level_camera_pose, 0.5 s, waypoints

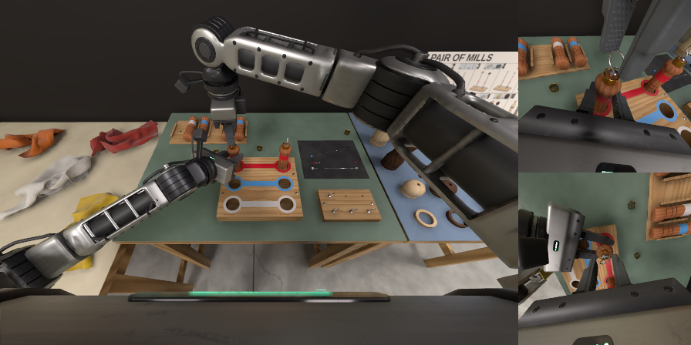R -75 320 343, 0 100 -1, -8 1 100, 26. L -74 398 344, 44 47 77, 87 0 -50, 27. Base. Head 0 55. Camera 488, 0 82 57, 100 0 0
R481580336500600499492501600026 L481600336544547577587500450027 B500500500 E500500

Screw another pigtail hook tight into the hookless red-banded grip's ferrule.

R481580336497600500404497529026 L481600336544547576587500450001
